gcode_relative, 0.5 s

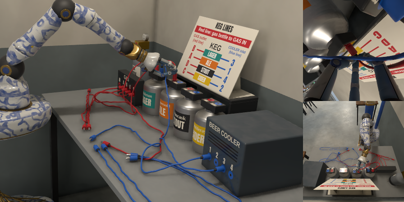R 744 -193 1005, 82 -39 -42, 49 10 87, 4, tips 0 0 145, 13 13 148, -5 10 147. Base. Camera -202 -1684 1478, 46 82 -33, 88 -47 6

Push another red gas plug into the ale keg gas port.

G91 G1 X0.1 Y0.0 Z12.9 A-0.1 B-0.1 C0.4 S0.0
M100 (thumb) 0.0 -1.6 1.6
M100 (index) 3.4 1.4 3.1
M100 (middle) -2.7 2.1 3.0
